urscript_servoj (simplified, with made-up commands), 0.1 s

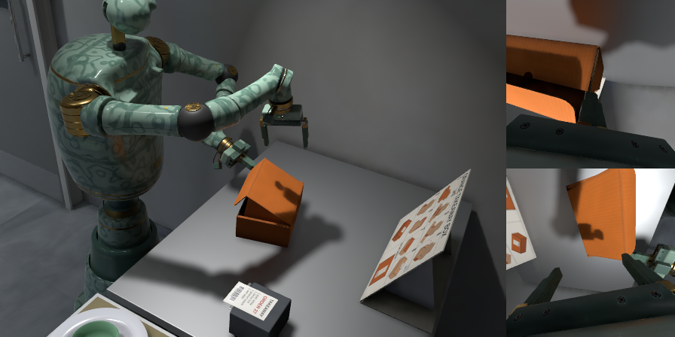R joints 100 9 -84 68 121 -105 6, 565 0 277, 17 13 -98, -98 7 -17, 110. L joints 69 42 -114 122 -5 -80 129, 468 106 93, 89 -31 -33, 33 94 0, 0. Torso joints 385. Base. Camera 675 -1262 980, -13 83 -54, 98 20 6
right: servoj([1.7522, 0.1499, -1.4701, 1.1915, 2.1056, -1.8318, 0.1109])
right: rq_move(0)
left: servoj([1.2069, 0.7370, -1.9886, 2.1258, -0.0880, -1.3915, 2.2436])
left: rq_move(255)
set_torso([0.385])
set_base([0.000, 0.000, 0.0000])

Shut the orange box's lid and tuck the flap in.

right: servoj([1.7699, 0.3072, -1.4329, 1.2880, 2.1644, -1.8576, 0.0911])
left: servoj([1.2363, 0.7529, -2.0026, 2.1688, -0.0513, -1.4118, 2.2373])
set_base([0.000, 0.000, 0.0005])
